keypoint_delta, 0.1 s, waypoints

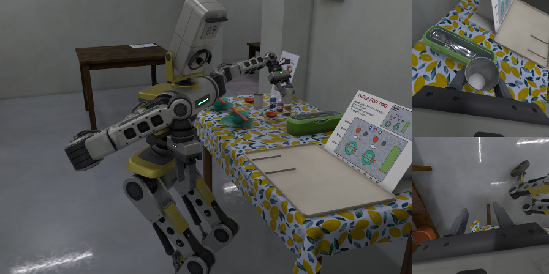R -58 513 950, 5 100 -8, -51 9 86, 56. L 410 531 1906, 39 70 -60, -84 -1 -55, 53. Base. Camera 714, 0 37 93, 100 1 0

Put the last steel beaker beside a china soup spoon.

R500500500 L492526515519500508498499504 B500500500
